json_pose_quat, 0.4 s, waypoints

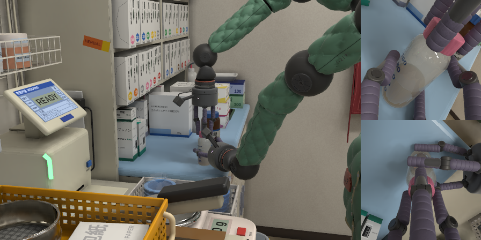R 585 -262 110, 0 0 -100, -94 33 0, 33. L 580 -272 48, 58 -81 -11, -35 -36 86, 62. Camera 368 982 473, 22 -94 -25, -97 -23 -1
{"right": {"position": [0.585, -0.262, 0.110], "rotation": [0.002, 0.577, -0.817, -0.002], "gripper": 0.033}, "left": {"position": [0.580, -0.272, 0.048], "rotation": [0.562, 0.743, 0.037, 0.360], "gripper": 0.062}}

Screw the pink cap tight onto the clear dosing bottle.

{"right": {"position": [0.585, -0.262, 0.111], "rotation": [0.000, 0.571, -0.821, 0.000], "gripper": 0.062}, "left": {"position": [0.581, -0.272, 0.048], "rotation": [0.559, 0.740, 0.043, 0.371], "gripper": 0.057}}
